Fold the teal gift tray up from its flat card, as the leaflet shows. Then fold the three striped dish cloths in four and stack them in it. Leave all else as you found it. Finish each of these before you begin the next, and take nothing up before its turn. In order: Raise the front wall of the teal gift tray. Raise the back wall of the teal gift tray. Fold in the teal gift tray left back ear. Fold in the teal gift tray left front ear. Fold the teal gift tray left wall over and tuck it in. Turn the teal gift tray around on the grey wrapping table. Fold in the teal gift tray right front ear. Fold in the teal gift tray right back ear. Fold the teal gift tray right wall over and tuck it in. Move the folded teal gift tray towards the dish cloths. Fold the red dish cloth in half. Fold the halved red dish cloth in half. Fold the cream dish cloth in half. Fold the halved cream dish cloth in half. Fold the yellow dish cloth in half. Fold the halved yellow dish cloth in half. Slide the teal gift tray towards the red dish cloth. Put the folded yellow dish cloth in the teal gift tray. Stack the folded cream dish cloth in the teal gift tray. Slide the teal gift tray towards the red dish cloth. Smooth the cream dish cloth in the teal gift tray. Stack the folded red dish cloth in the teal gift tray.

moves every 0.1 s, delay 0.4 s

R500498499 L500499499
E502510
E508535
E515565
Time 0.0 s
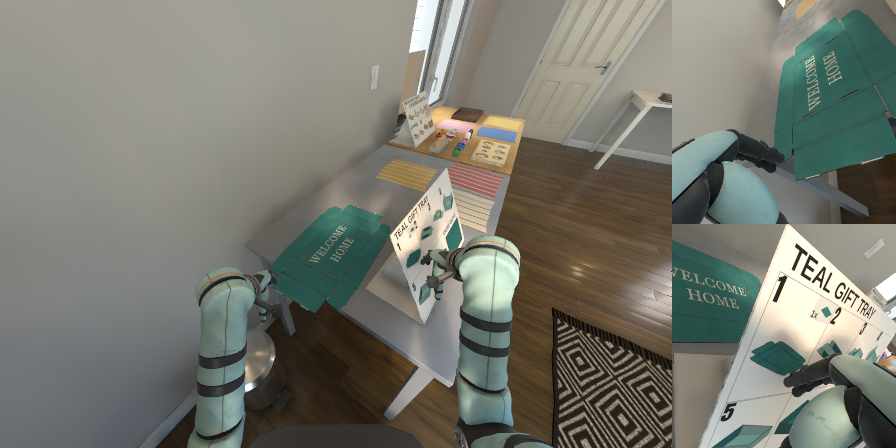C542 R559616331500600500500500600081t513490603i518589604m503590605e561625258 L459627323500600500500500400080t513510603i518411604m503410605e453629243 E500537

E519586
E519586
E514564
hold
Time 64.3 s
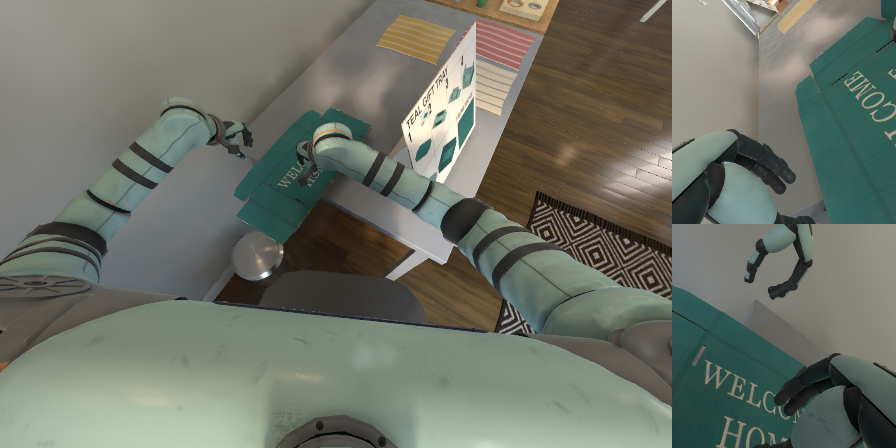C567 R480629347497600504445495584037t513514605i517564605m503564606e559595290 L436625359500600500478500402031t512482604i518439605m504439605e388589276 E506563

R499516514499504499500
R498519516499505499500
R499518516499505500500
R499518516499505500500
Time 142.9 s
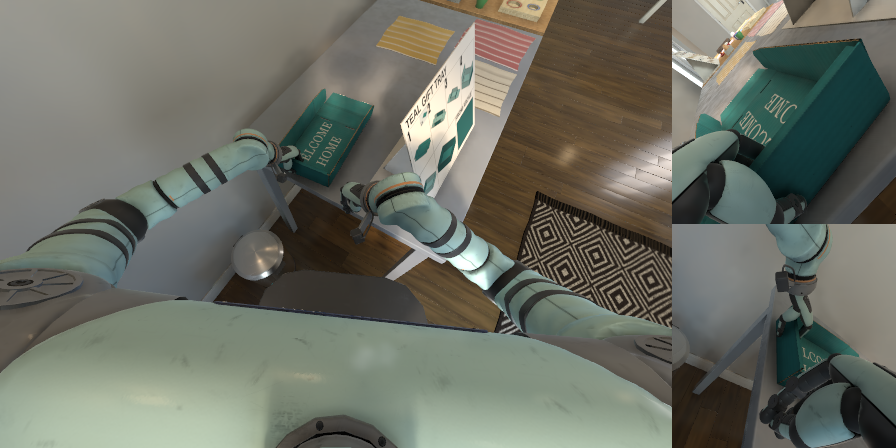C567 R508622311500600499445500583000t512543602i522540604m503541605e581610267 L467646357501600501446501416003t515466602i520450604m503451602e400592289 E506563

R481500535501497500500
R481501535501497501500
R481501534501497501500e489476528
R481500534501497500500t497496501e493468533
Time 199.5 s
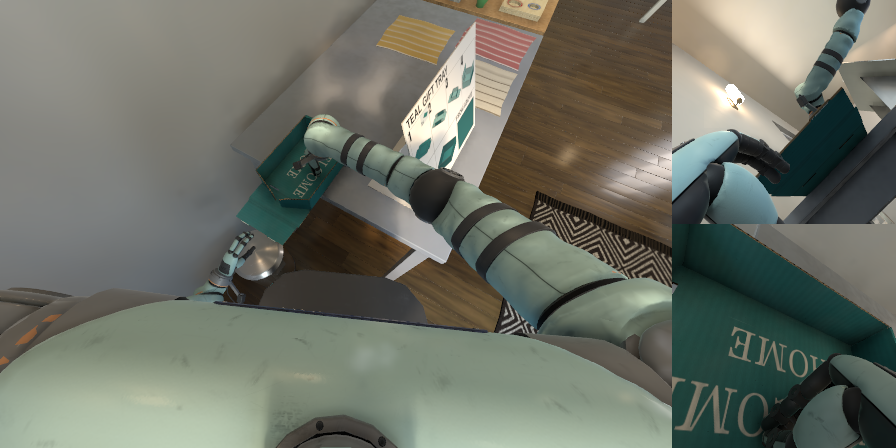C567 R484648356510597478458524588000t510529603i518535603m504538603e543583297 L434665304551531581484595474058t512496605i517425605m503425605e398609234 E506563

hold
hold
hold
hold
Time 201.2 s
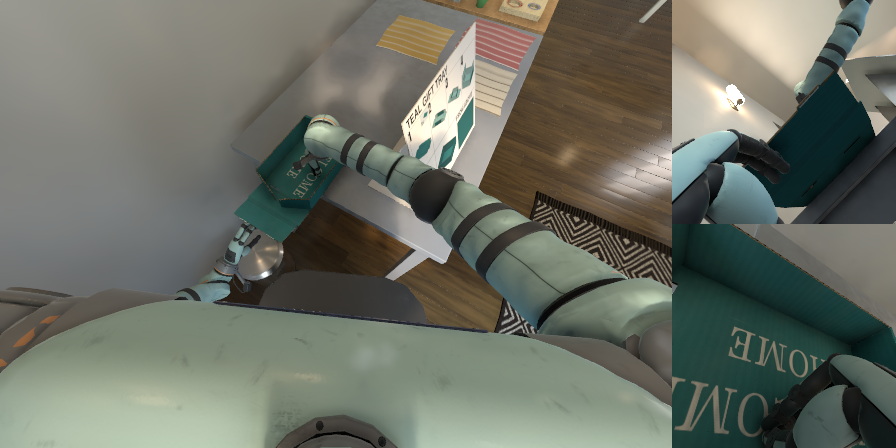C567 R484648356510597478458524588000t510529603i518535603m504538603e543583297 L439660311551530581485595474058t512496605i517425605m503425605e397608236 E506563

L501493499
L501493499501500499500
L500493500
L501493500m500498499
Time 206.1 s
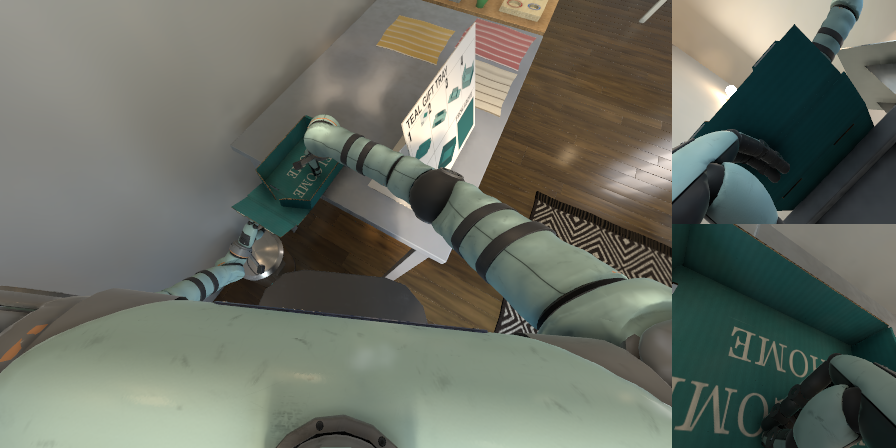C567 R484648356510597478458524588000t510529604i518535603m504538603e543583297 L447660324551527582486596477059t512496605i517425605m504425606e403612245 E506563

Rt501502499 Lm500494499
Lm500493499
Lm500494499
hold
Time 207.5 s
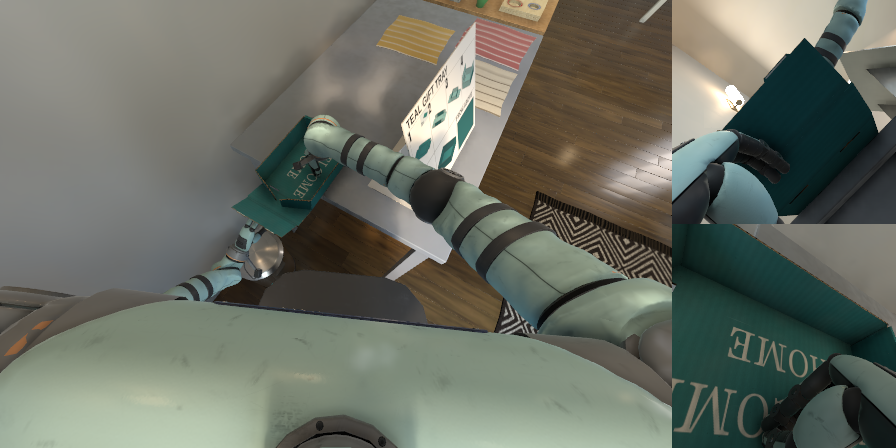C567 R484648356510597478458524588000t510529603i517535603m504538603e543583296 L445658318550528582486596476059t512496605i517425605m503423605e399610239 E506563

L498489489
Lm501499500
hold
Lm500499501
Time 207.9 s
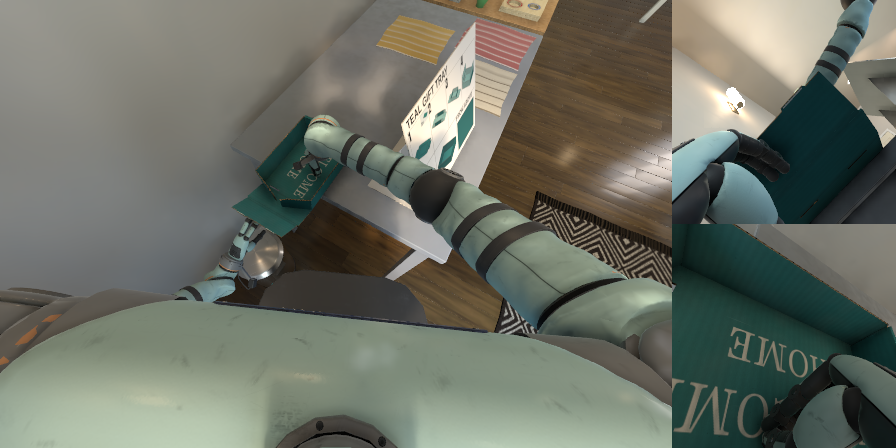C567 R484648356510597478458524588000t510529603i517535603m504538603e543583297 L444654312550529582485596476060t512496605i517425605m503422604e395607233 E506563

Lm500500501
L502497500
L502495502m500501500
L503495503
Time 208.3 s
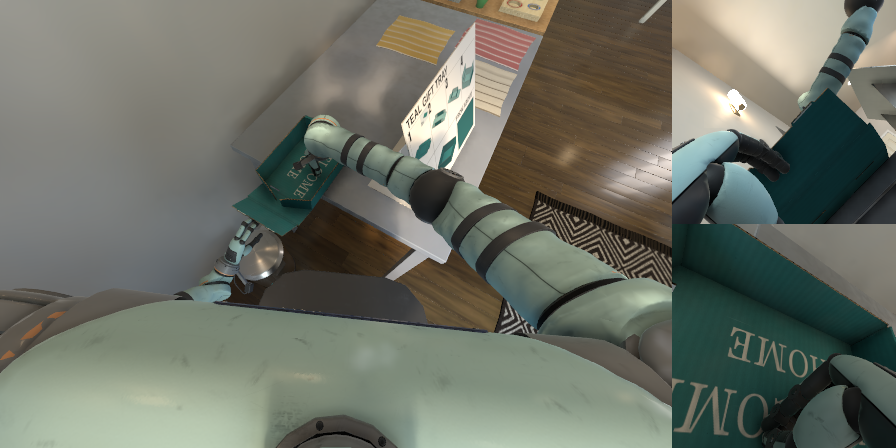C567 R484648356510597478458524588000t510529603i517535603m504538603e543583297 L443652309550528582485596476060t512496605i517425605m504423605e394605231 E506563

L503494503
L503494503
L503494503
L503494503
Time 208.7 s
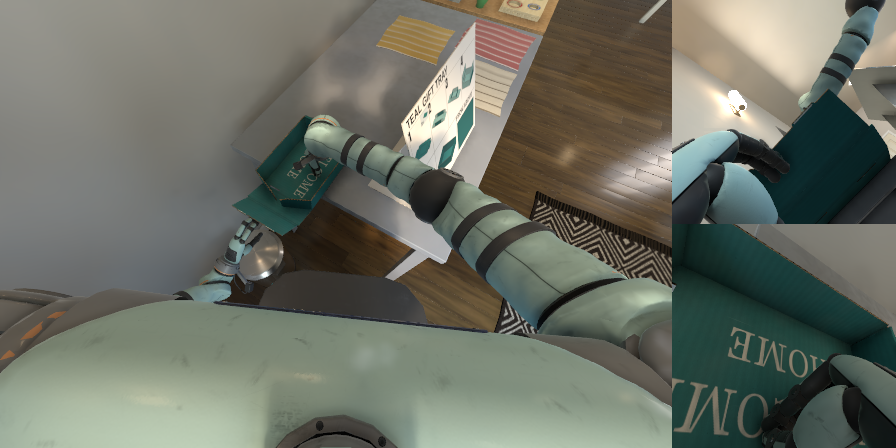C567 R484648356510597478458524588000t510529603i517535603m504538603e543583297 L444651310550528582485596476059t512496605i517425605m503425605e393605231 E506563

Rt501502500 L503494503
Ri502506503 L503494503501501500500
L503494503m501497500
Rt501502499 L503494503
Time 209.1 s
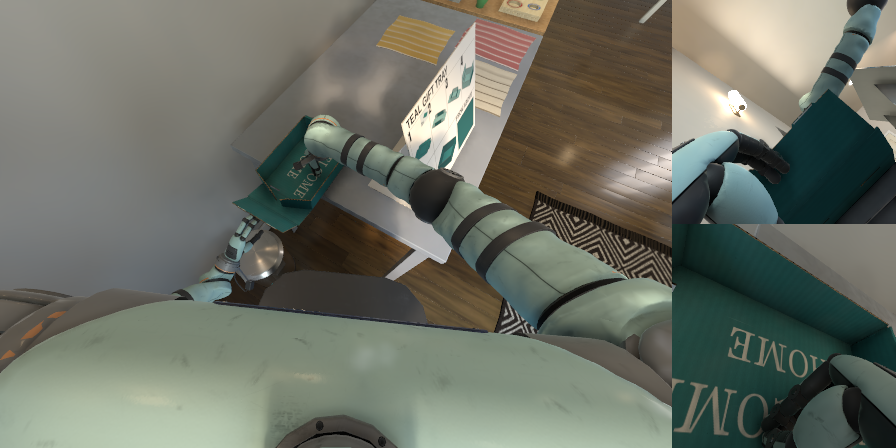C567 R484648356510597478458524588000t510529603i517535603m504538603e543583297 L444648311550528582485596476058t512496605i517425605m503426605e393604231 E506563

L503494503m501496500
R502504497 L504495503m500495500
L504496504
L504496504
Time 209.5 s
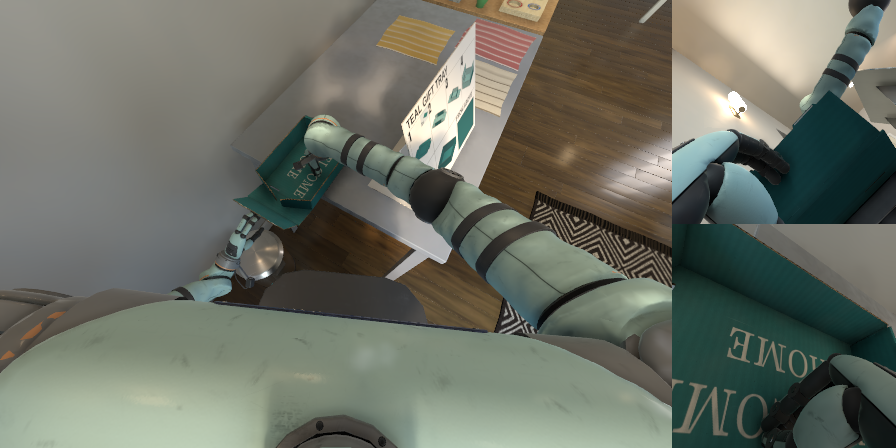C567 R484648356510597478458524588000t510529603i518535603m504538603e543583297 L445647312551527582485596477058t512496605i517425605m504427605e392604231 E506563

L504495504
L503495505i501499500
L503495505
Rt501502500 L504496504i501498500
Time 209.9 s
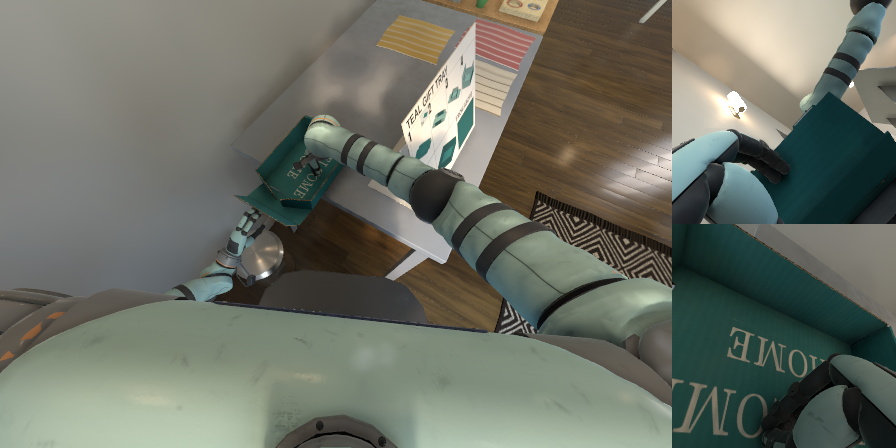C567 R484648356510597478458524588000t510529603i518535603m504538603e544583297 L446645314551527582485596477058t512496605i517426605m504425605e392604232 E506563

L504496504
L504496505i500497500
L504497505
Ri501505502 L504498505
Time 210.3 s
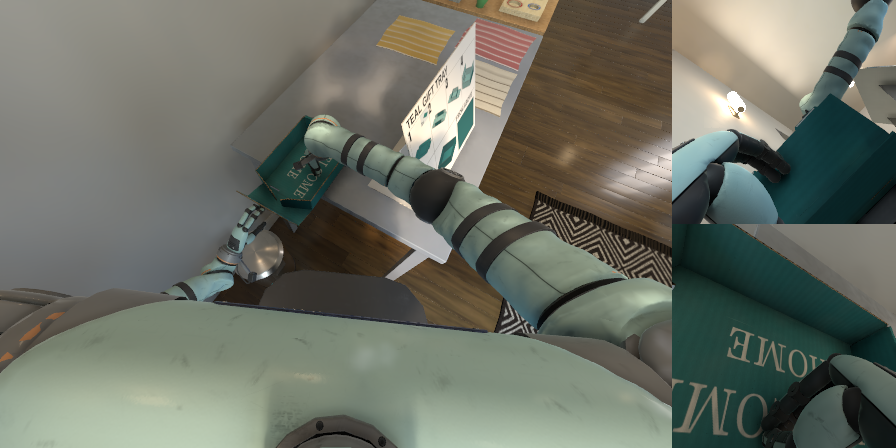C567 R484648356510597478458524588000t510529603i518535603m504538603e543583297 L447644315551527582485596477058t512496605i518426605m504425605e392604232 E506563

L504498505
L504498505
L505498505m499498501
L505498506
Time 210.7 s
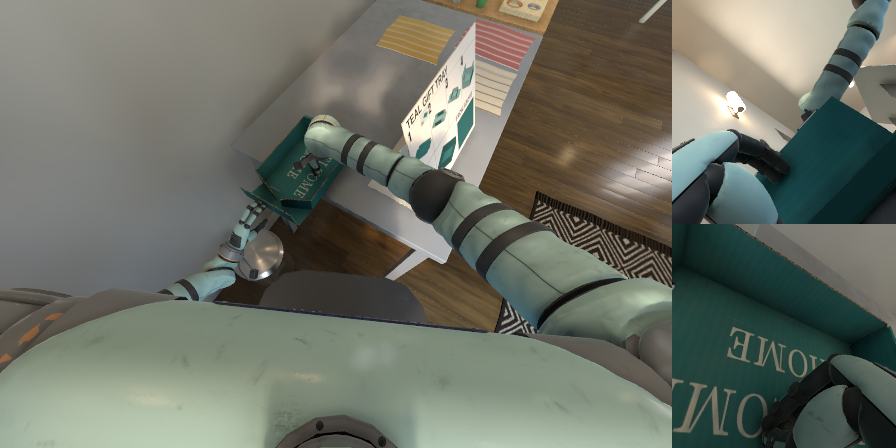C567 R484648356510597478458524588000t510529603i518535603m504538603e543583297 L449643317551527582485596477059t512496605i518425606m504424605e392605234 E506563

L504499506i500501500
Rt502503500 L504500505
Ri501504502 L504500505m500498500
L504501505
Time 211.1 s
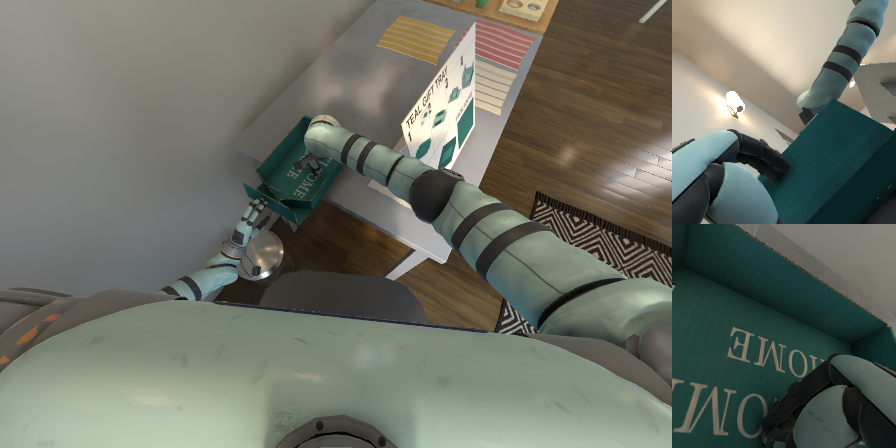C567 R484648356510597478458524588000t510529603i518536603m504538603e543583297 L450643320551527582486596477060t512496605i518424605m503425605e393605235 E506563

L504502504500500500500
L504501504
L504501505501500500500m501499500
L503501504m501500500
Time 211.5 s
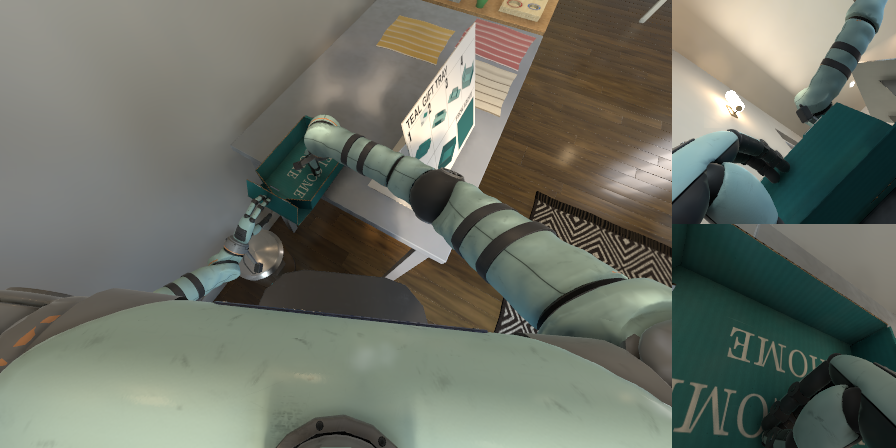C567 R484648356510597478458524588000t510529603i518535603m504538603e543583297 L451643322551527582485596477059t512496605i518424605m503424606e394606236 E506563

L502500503
hold
Ri501505502 Lm500501500
hold
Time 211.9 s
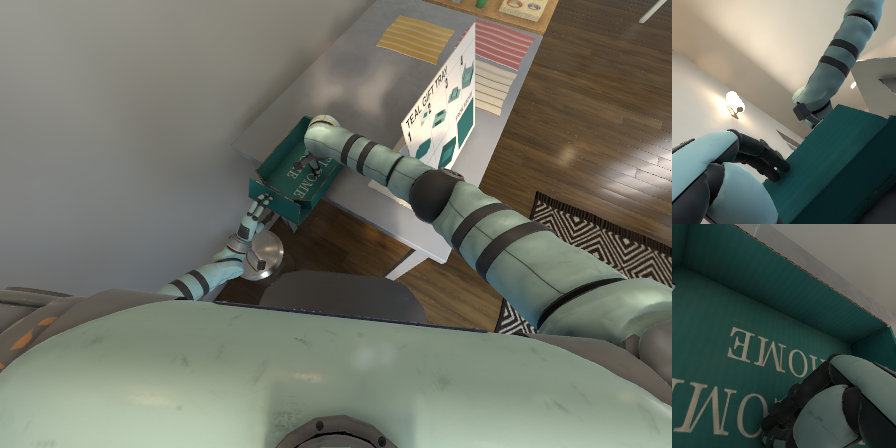C567 R484648356510597478458524588000t510529604i518535603m504538603e543583297 L452644323551525582486597479060t512496605i518425605m503423605e396608239 E506563

L502500500
Rt501502499 L503501502
L503502504500500500500
L503503504m500501501
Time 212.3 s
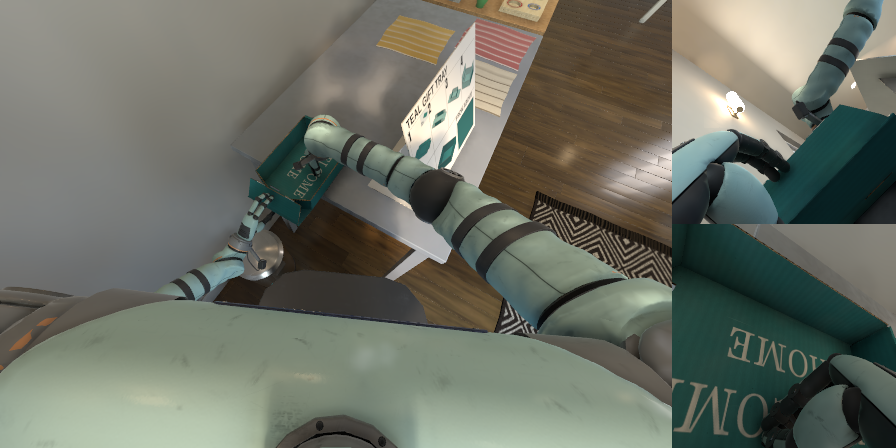C567 R484648356510597478458524588000t510529604i518535603m504538603e543583297 L452644324551525582486597479059t512496605i518425605m504424605e396608239 E506563

L503503504500499499500
L503503504
L504503504500500500500
L503503504m499502500
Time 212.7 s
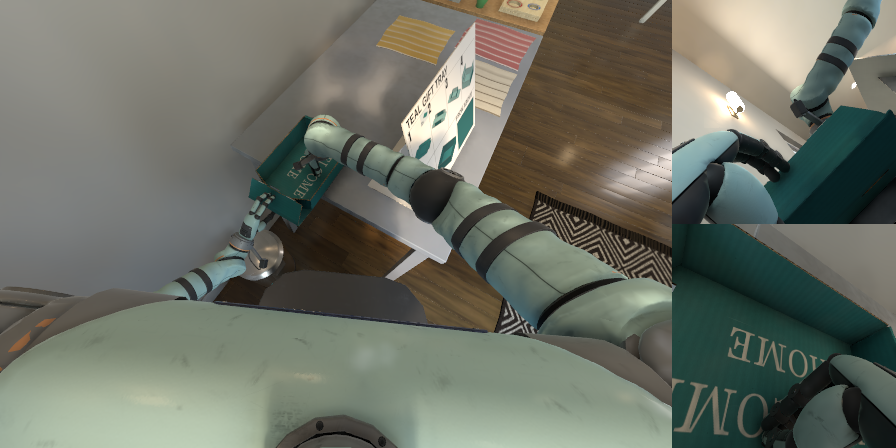C567 R484648356510597478458524588000t510529603i518535603m504538603e543583297 L453645325551525582486597479059t512496605i518425605m504424605e398609240 E506563

L503504504500500500500
L503504503501500500500
L503503503m500502500
Li499501500
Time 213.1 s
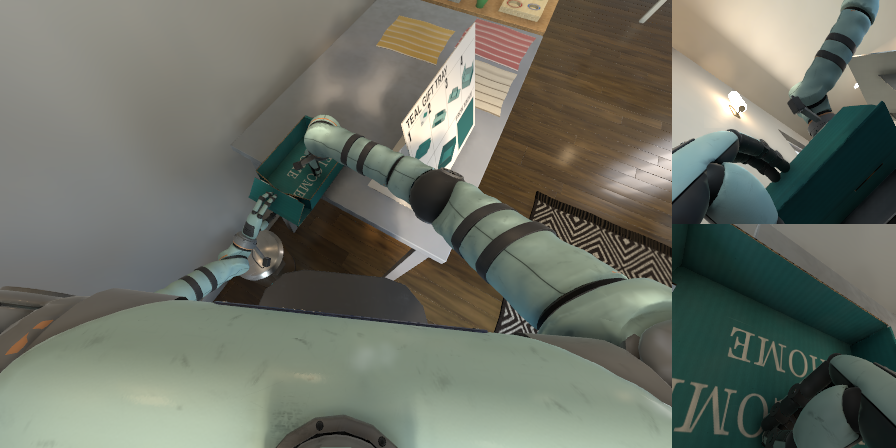C567 R484648356510597478458524588000t510529603i518535603m504538603e543583297 L454647327551524583488597480059t512496605i518424605m504424606e400610242 E506563

hold
hold
Lt500495500i500499500m500501500
L501498500t500490500m501500500
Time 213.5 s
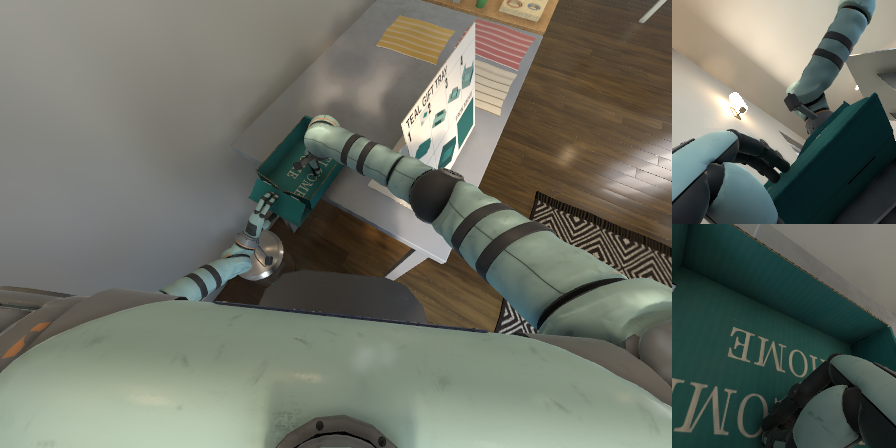C567 R484648356510597478458524588000t510529603i518535603m504538603e543583297 L455648328551522583488597481059t512496605i518424605m503425605e401611243 E506563

Lt500489500m501500500
Lt500501500i500501500m500501500
Lt500498500i500505500m500503500
hold
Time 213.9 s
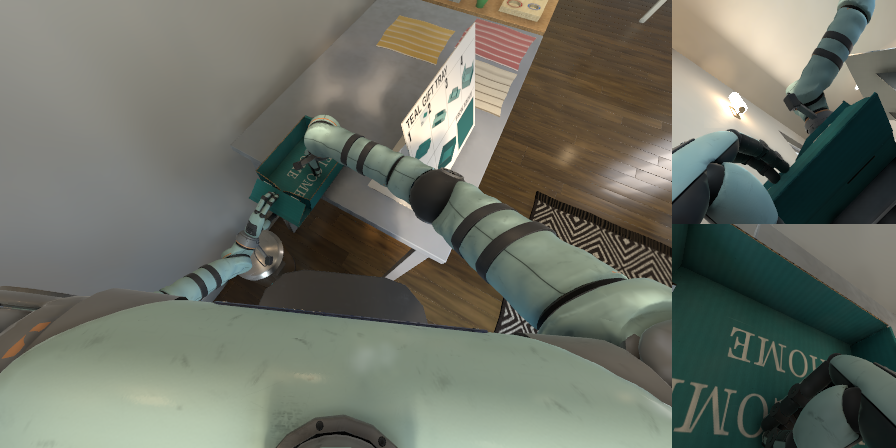C567 R484648356510597478458524588000t510529603i518535603m504538603e543583297 L455648328551523583488597481057t512494605i517424605m503425605e402612243 E506563

Lt501495499i500506500m500504500
Lt501495499i500505500m500505500
Li500505500m500505500
Lt500496500i500505500m500505500
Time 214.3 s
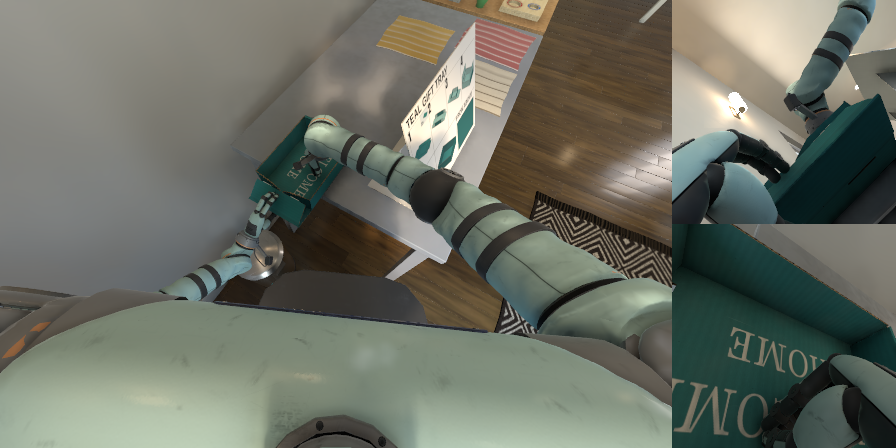C567 R484648356510597478458524588000t510529603i518535603m504538603e543583297 L455648328551523583488597481049t512488605i517427605m504426605e401611243 E506563

Li500505500
Lm500504500
Lt500497500i500505500m500505500
Lt500497500m500505500
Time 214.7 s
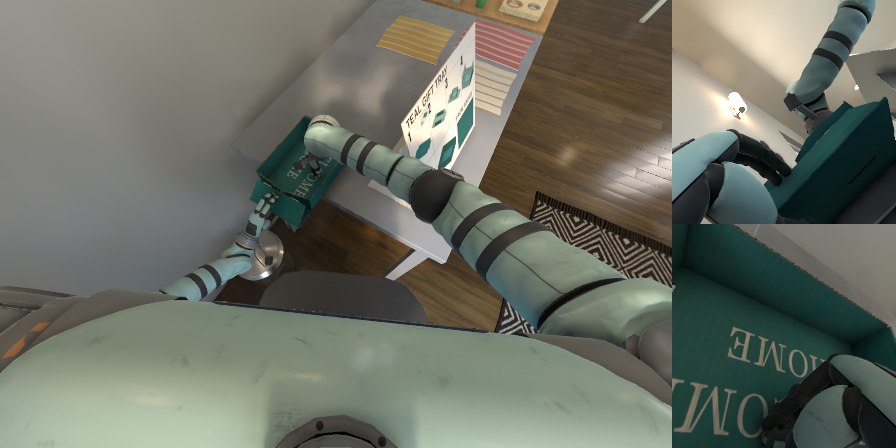C567 R484648356510597478458524588000t510529603i518535603m504538603e543583297 L455648328551523583488597481041t513484604i517430605m504430605e401611243 E506563

Li500504499
Lm500504499
Lt500497499i500505499m500505499
L501499500m500505499
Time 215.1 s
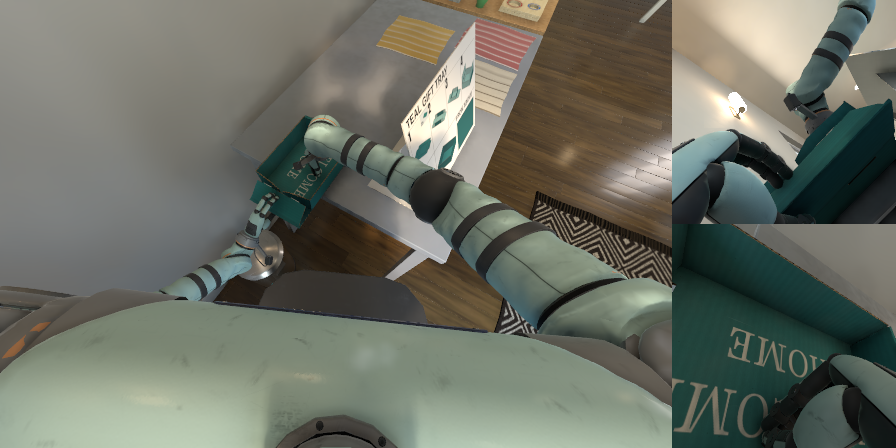C567 R484648356510597478458524588000t510529603i518535603m504538603e543583297 L455648328551523583488597481034t513480604i517434606m504433605e401611243 E506563

Lt500497499
L501498500m500504500
Lt500497500
L501498500t500496500i500503500
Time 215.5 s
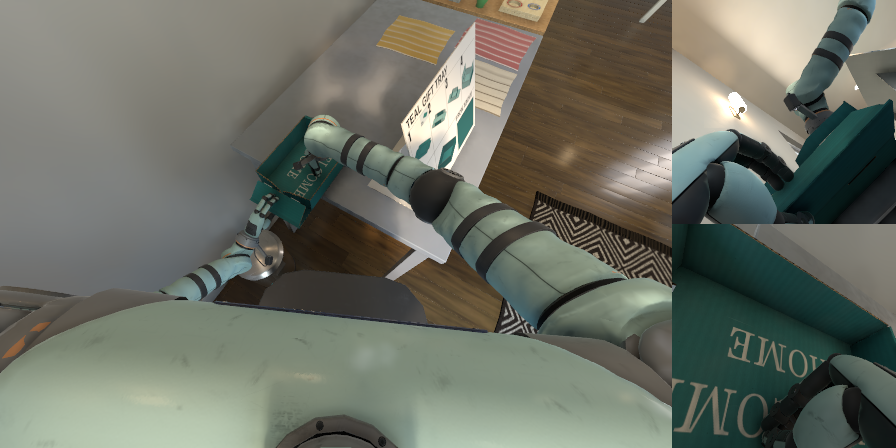C567 R484648356510597478458524588000t510529603i518535603m504538603e543583297 L455648328551523583488597481030t513478604i517437605m504435605e401611243 E506563

Lt500495499i500503500m500504499
L501498501t500496499
Lt500498499i500502500
L501498500t500499500i500501500m500502500
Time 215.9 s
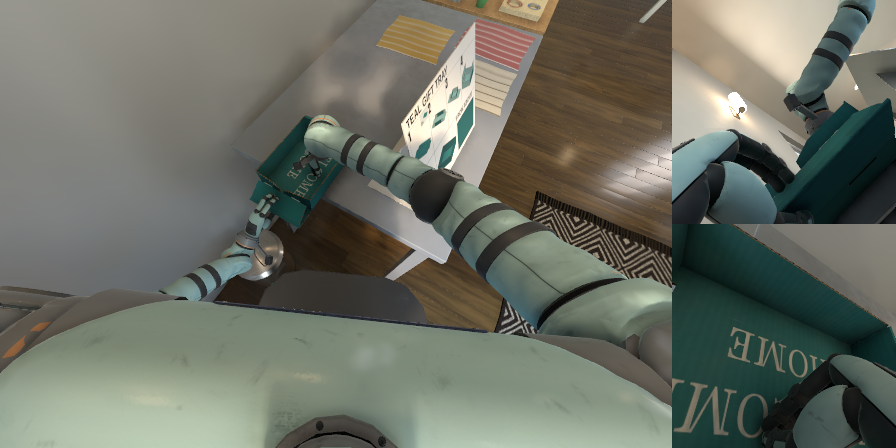C567 R484648356510597478458524588000t510529603i517535603m504538603e543583297 L455648328551523583488597481027t513478604i517439605m504437605e401611243 E506563

L501498500t500500501
Li501500500
Lt501500500
Li500499500
hold
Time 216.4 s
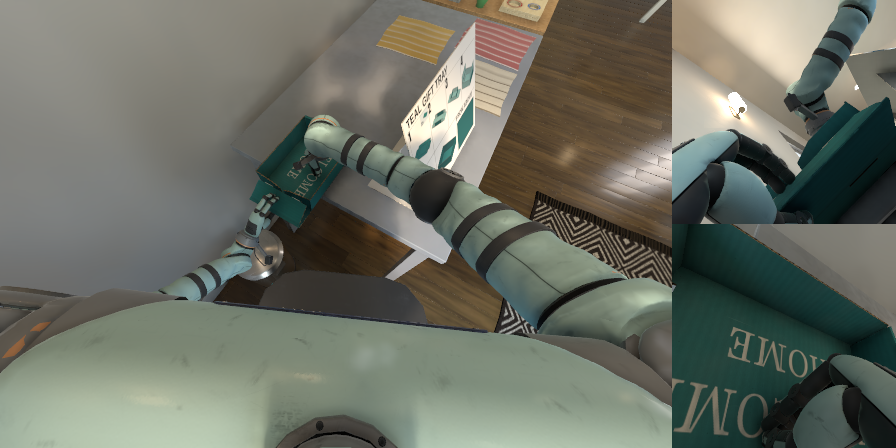C567 R484648356510597478458524588000t510529603i517535603m504538603e543583297 L455647328551523583488597481027t513479604i517440605m504439605e401611243 E506563

L501497500498500501500t499500500m499500500
L501495501495500502500t499500500i500501500m500501500
L501493501493500504500m500499500
L501492501493501505500t500499500i500502500
L502492502494501504500t501500500i500501500
L502493501496500502500i500499500m500498500
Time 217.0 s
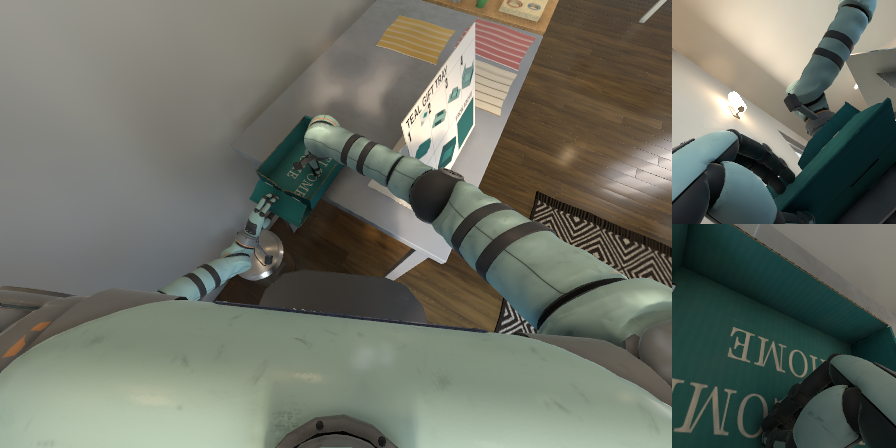C567 R484648356510597478458524588000t510529603i517535603m504538603e543583297 L455647328551524583487597480028t513479604i517439605m504439605e400611243 E506563

L501493501t500498500
L501493501i501499500m500499500
L502493500t500499499i501496500m500496500e496497502
L501493500501500500500t499501499i500495500
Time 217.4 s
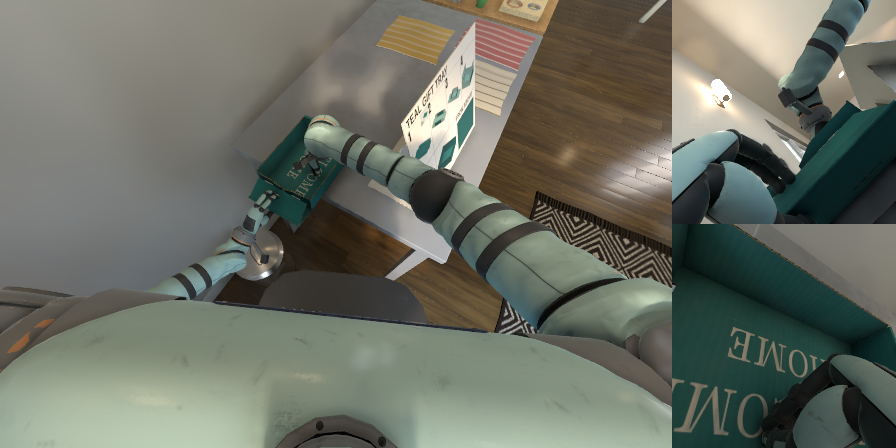C567 R484648356510597478458524588000t510529603i517535603m504538603e543583297 L455645329549536579481593469032t513483605i518440605m504438605e395607240 E506563

L501493500502500499500i500495500
L500493499502500499500i500496500
L500493499502500499500i500499500
L500495499502500499500t500488499i499505500m500503500
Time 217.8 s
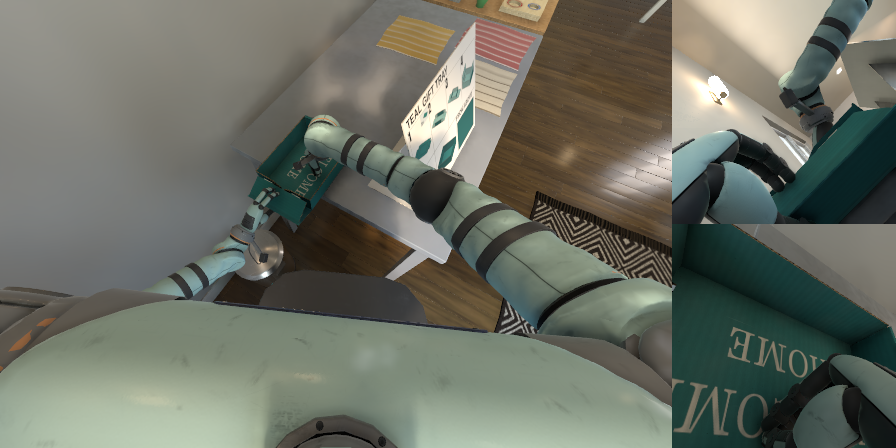C567 R484648356510597478458524588000t510529603i517535603m504538603e543583297 L456643329549537579481593468037t513487605i518438605m504436605e394606240 E506563

Lt501480497i499511499m500505499
L501497499t502473496i499514498m500507499
Lm500506499
Lt501484497i500507499
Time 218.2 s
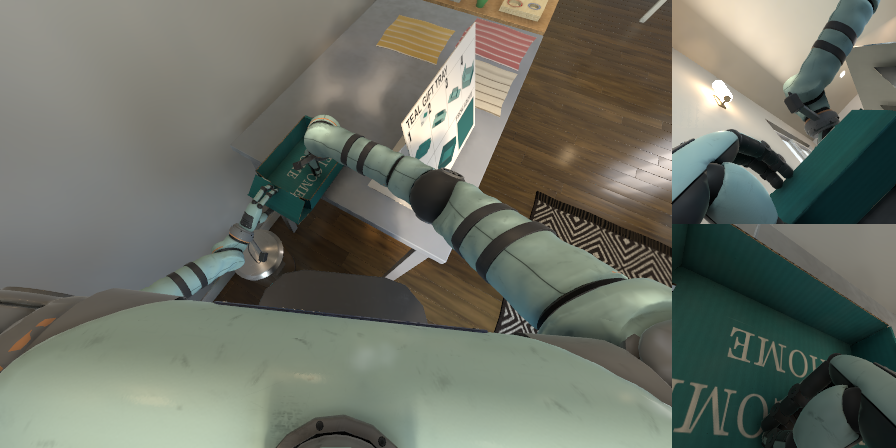C567 R484648356510597478458524588000t510529603i517535603m504538603e543583297 L455640329550533580483594472048t513493605i518433605m504432605e394606240 E506563

Lt500493499i500503500
Lt499497499i500501500
L501498499501500499500t500498500
L500497499503500498500t500499500i500500499m500499500
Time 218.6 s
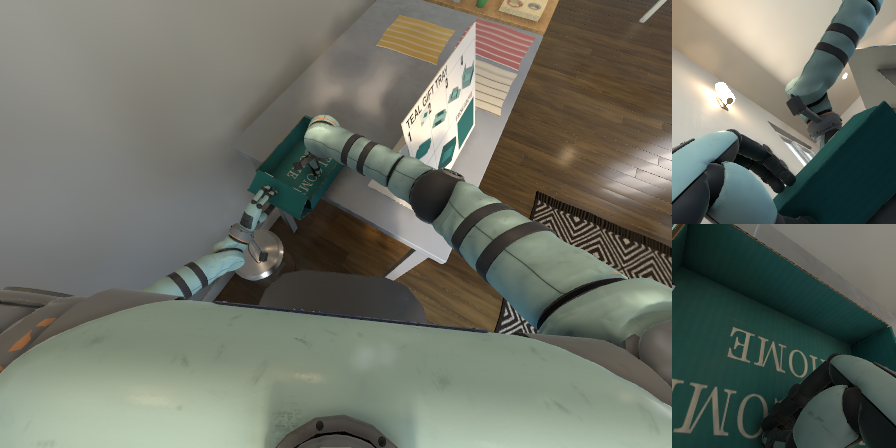C567 R484648356510597478458524588000t510529603i517535603m504538603e543583297 L455640328550533580483595472027t513480604i517443604m504439604e394606240 E506563

L500496499505500497500t500499500i500499500m500498500
L500496498505500497500t500497499i500501500m500500501
L501495499t500497499i500499500m500499500
Ri502506502 L502494502498500502500t500497499i500498500m500499500
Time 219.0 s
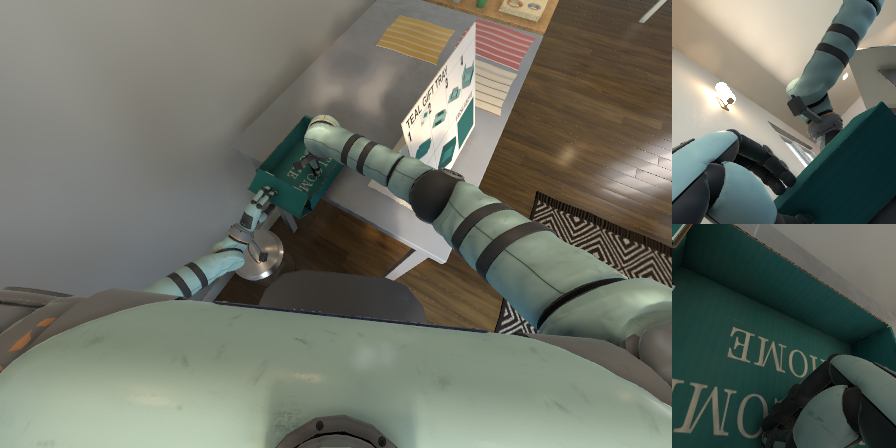C567 R484648356510597478458524588000t510529603i517535603m504538603e543583297 L455639328550531581484595473028t513482604i517443604m504440604e394606240 E506563

Rt501502499 L503493503496500503500t501502500i500490501m500493500
L503493503495500503500t500503500i500488501
L503493503495500503500t500499500i500492501m500498501
L503494504495500504500t500499500i500496500m500497501
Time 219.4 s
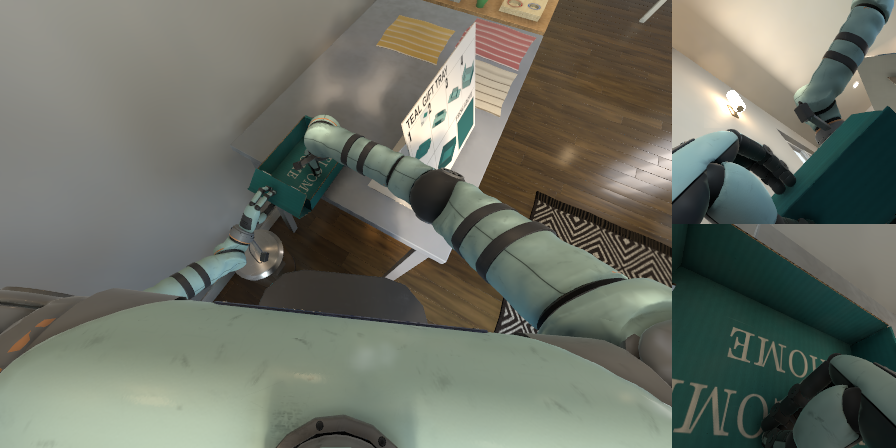C567 R484648356510597478458524588000t510529603i517535603m504538603e543583297 L455638328551525582487597478032t513486604i517443604m504439605e395607240 E506563

Rt501502500 L504495504494500504500t500498500
L504495504493500504500
L503495504494500504500t500496500
L504496504494500504500t500495500i500501500
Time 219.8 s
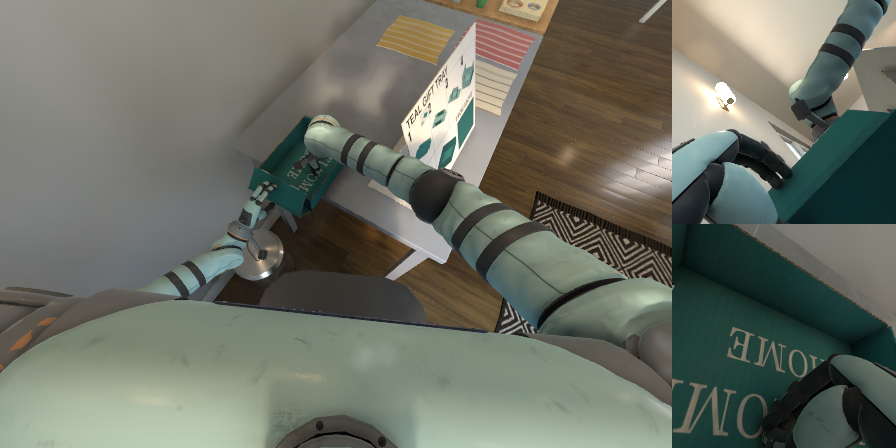C567 R484648356510597478458524588000t510529603i518535602m504538603e543583297 L456636329550534580483594471047t513492604i517432605m504433605e393605239 E506563

L504496504494500504500i500502500m500501500
Ri501505503 L503496503496500503500t500491500i500505500m500503499
hold
hold
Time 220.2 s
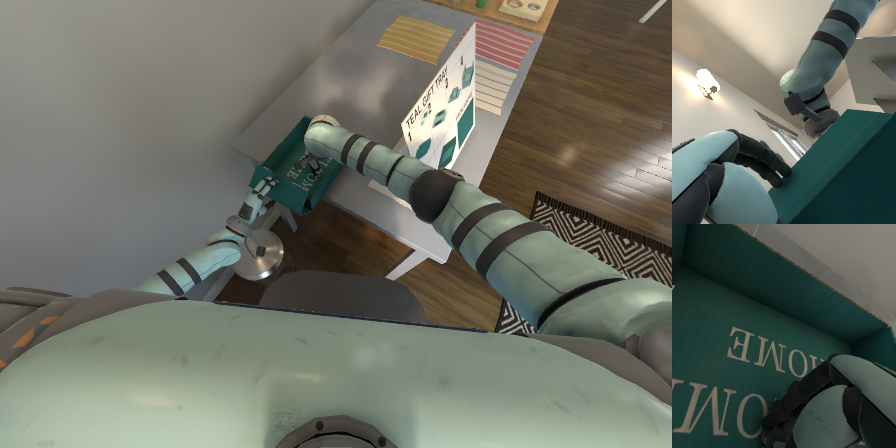C567 R484648356510597478458524588000t510529603i518535602m504538603e543583297 L457635331547544576477590462050t513494604i517431605m504431605e391604238 E506563

Ri501505502
hold
Lt500494500
L502498502496500502500t500495500i500499500
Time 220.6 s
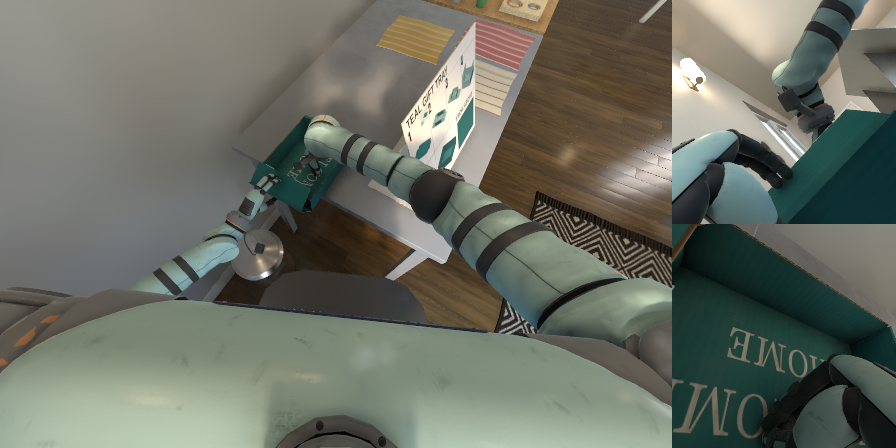C567 R484648356510597478458524588000t510529603i518535603m504538603e543583297 L458634332545551573473586457045t513492605i517435605m504433605e391603237 E506563

L504497504492499504500t500497500i500498500m500499501
Rt502503499 L506496505491499506500t500498500i501497500m500498501
L506496505490500506500
L506497505490500506500
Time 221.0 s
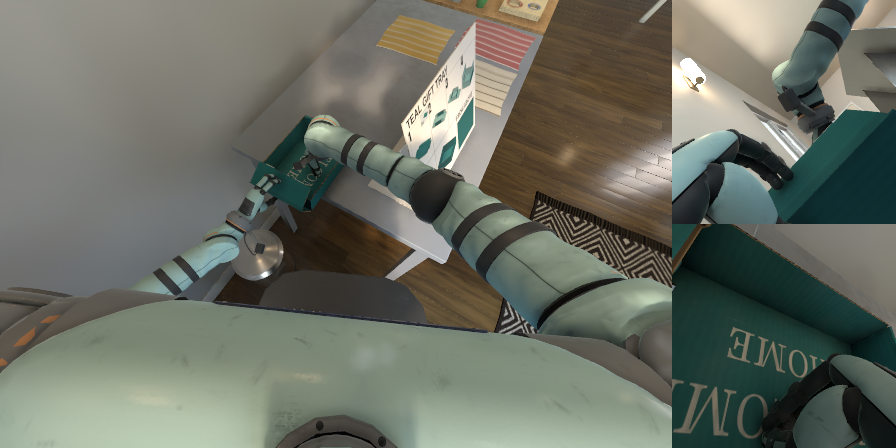C567 R484648356510597478458524588000t510529603i518535603m504538603e543583297 L458635332545553572472585455044t513491605i517435605m504434605e391604237 E506563

L506497505490499506500i500499500
L505497505490499506500t501496500
L505498505491499506500t501495500i500503500m500502500
L505498505491499506500t502490499i500506499m500503499e529514501
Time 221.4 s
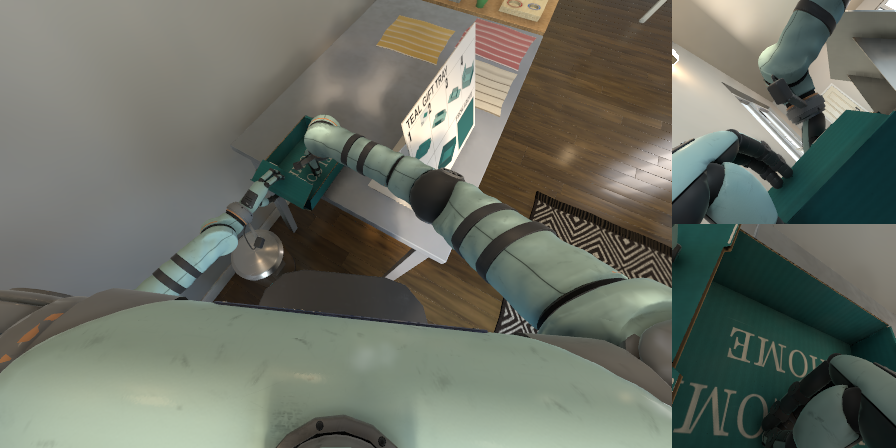C567 R484648356510597478458524588000t510529603i518535603m504538603e544583297 L460634334539567563465574442048t512493605i518432605m504432605e398608233 E506563

L505499505490500506500t502492500i500505500e524511506
L504499506490500506500t502492500i500503500m500503500
L504499506491499506500t501492500i500503500m500503500
L505499506491499505500
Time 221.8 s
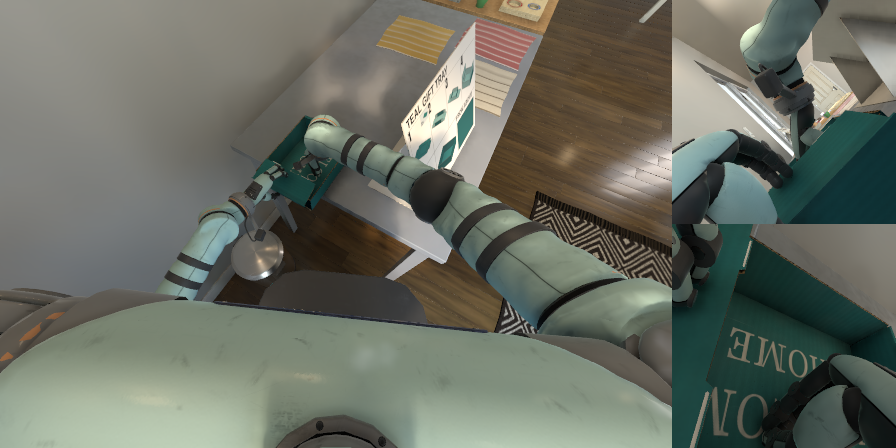C567 R484648356510597478458524588000t510529603i518535603m504538603e543583297 L461634336532578554460563433047t511493605i518433605m504432605e408614230 E506563

Rt501502500 L505499506491500505500
L504499505491500506500t501495499
L503501504490500506500t501497499i500499500m500499500
L503502503490500506500t501498500i500497501
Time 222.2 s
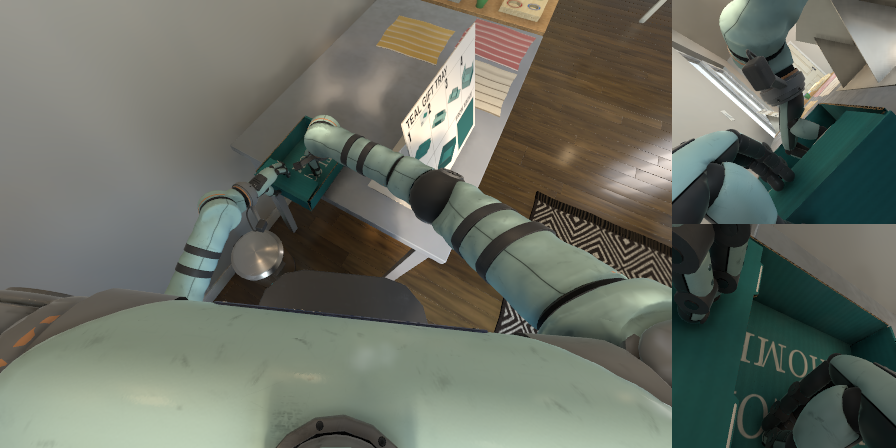C567 R484648356510597478458524588000t510529603i518535603m504538603e543583297 L462635338525587542456549425039t512489605i518438605m504435605e416618234 E506563

L502503502490500507500t501499500i500496500m500498500
L502504501490500507500t500497500i500501500m500500501
L502505501490500506500t500492499i500506499m500502500
L502505501490500506500i500505500
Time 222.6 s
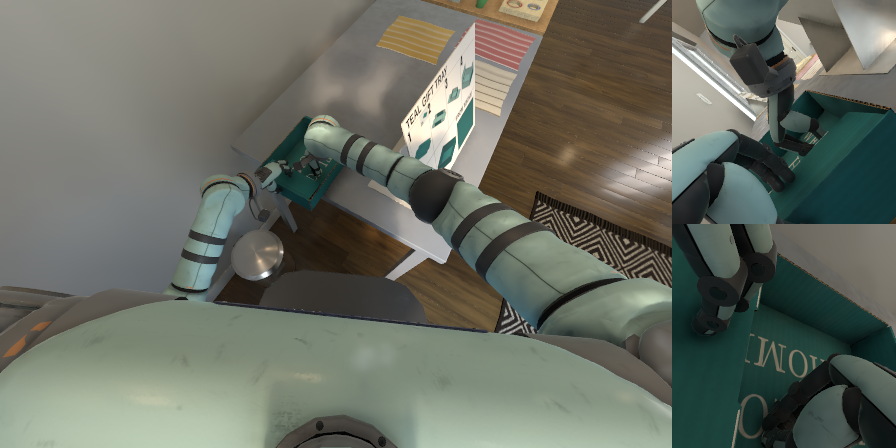C567 R484648356510597478458524588000t510529603i518535603m504538603e543583297 L463636340518594528452533419038t512488604i518438605m504436605e419619242 E506563

L501506500490500506500
L501505500492500505500t501494500
L501503500
hold
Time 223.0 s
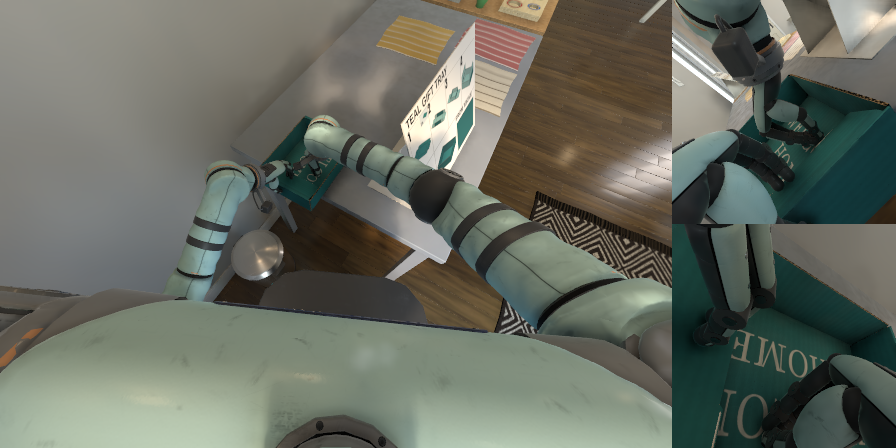C567 R484648356510597478458524588000t510529603i518535603m504538603e543583297 L463638340508599514450516415037t512486604i518438605m504436605e420619249 E506563

hold
hold
L501503500499500501500e504502499
Rt502503499 L500506500
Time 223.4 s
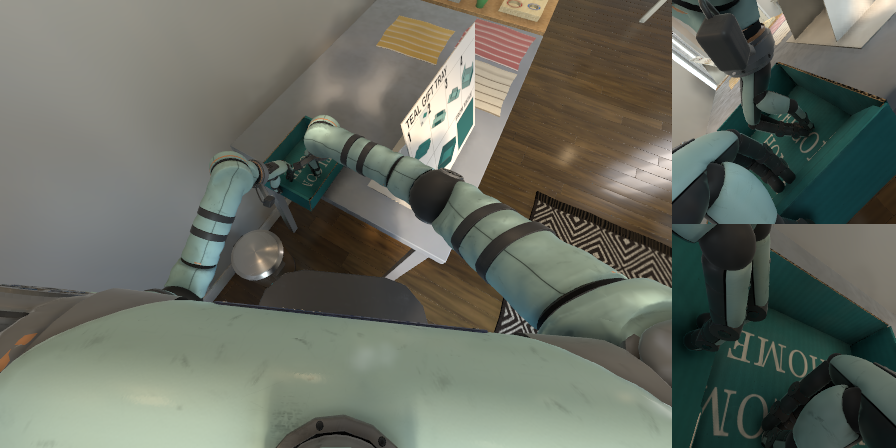C567 R484648356510597478458524588000t510529603i518535603m504538603e543583297 L463639339503600505449506414033t512484604i518439605m504437605e420619255 E506563

L500507500
L500507499
L499506499499500501500
L500506499498500501500
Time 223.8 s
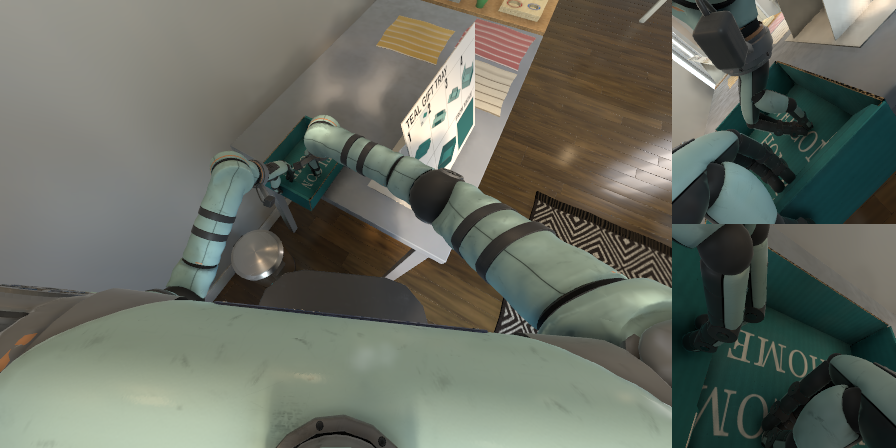C567 R484648356510597478458524588000t510529603i518535603m504538603e543583297 L463640339503600504449505414033t513484604i518439605m504437605e421619254 E506563

L500507499498500501500i499502500
L500507499t500498500
L500506499499500501500t500496499i500506499m500503500
L500504499499500501500
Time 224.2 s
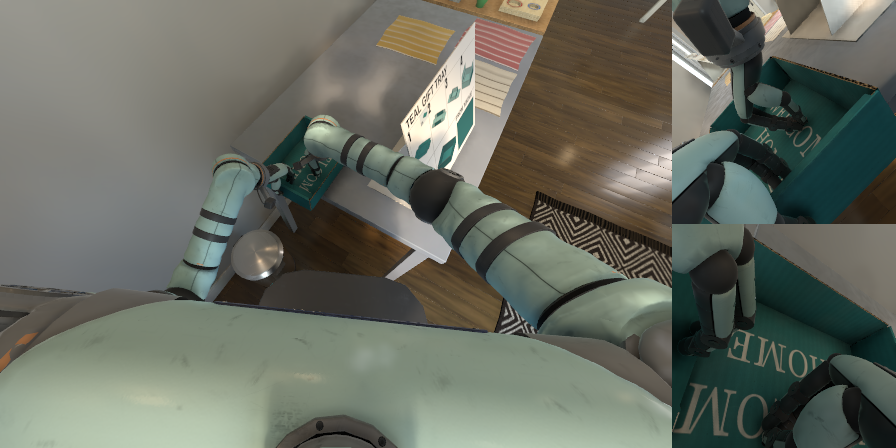C567 R484648356510597478458524588000t510529603i518535603m504538603e543583297 L462642339502600503449504414032t513483604i518439605m504437605e421619254 E506563

L500502500499500501500t500495499i500507499m500504500
Lt500494499
Lt500493499i500506499m500503500
Lt500491499i500506499
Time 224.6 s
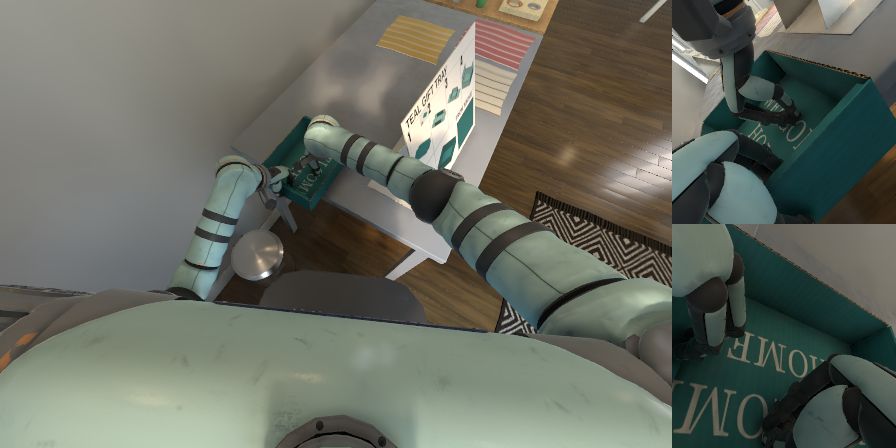C567 R484648356510597478458524588000t510529603i518535603m504538603e543583297 L462645338501600501449501414029t513481604i518441605m504438605e421619254 E506563

Lt500490498i500507499m500503499
L501500500t500488497i499508498m500504499
L501500499t500487497i499509498
Rt501502500 L500500498t500486496i499510497m500504499
